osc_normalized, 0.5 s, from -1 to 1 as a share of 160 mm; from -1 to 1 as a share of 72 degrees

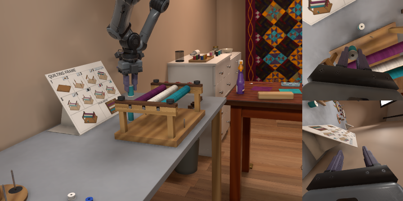R 309 -385 1045, 51 86 0, 0 1 100, 60. L 265 86 983, 6 -13 -99, -91 -41 0, 26. Base. Camera 293 1357 1262, -9 -96 -26, -99 11 -6

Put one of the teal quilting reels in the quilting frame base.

[0.000, 0.000, 0.000, 0.000, 0.000, 0.000, -0.27, -0.363, 0.245, 0.551, 0.002, 0.002, 0.113, 0.97, 0.000, 0.000, 0.000]
